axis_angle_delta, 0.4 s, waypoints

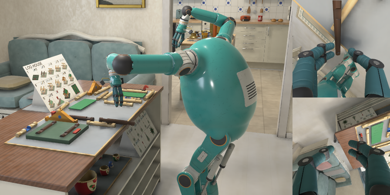R 415 -328 316, 25 7 -97, -1 100 7, 32, tips 0 -25 145, 12 24 147, -12 24 147. L 336 397 112, -26 20 -94, 78 -54 -33, 31, tips 0 24 146, 12 -23 147, -12 -24 147. Base. Camera -760 1648 669, 56 -77 -30, -81 -59 -1

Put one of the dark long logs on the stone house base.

right position: 0.0 0.0 0.0; gripper: 3.2; thumb: 0.0 0.0 0.0; index: 0.0 0.0 0.0; middle: 0.0 0.0 0.0
left position: -0.6 2.3 -4.6; rotation: 0.96 0.27 -0.03 20.6; gripper: 3.1; thumb: 0.0 0.0 0.0; index: 0.0 0.0 0.0; middle: 0.0 0.0 0.0
